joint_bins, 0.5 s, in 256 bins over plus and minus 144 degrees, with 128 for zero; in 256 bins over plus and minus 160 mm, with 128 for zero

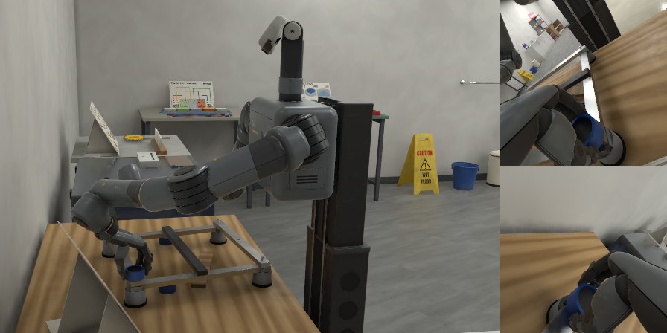R joints 5 32 -18 103 -6 -92 83, 529 -378 94, 2 -2 -100, 48 -88 3, 41, tips 15 18 123, 26 74 124, 6 78 125, -15 69 120. L joints 67 27 -75 75 114 -84 -102, 470 -7 92, -5 -4 -100, 92 40 -6, 41, tips 16 -19 123, 26 -77 125, 6 -77 125, -15 -70 121. Torso joints 735. Base. Camera 545 1446 712, -25 -94 -22, -97 25 3

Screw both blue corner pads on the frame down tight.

128 128 128 128 128 128 128 129 122 99 136 129 144 131 128 142 130 128 132 128 128 128 128 128 128 128 128 129 127 155 135 129 108 132 128 116 131 128 126 128 128 128 128 128
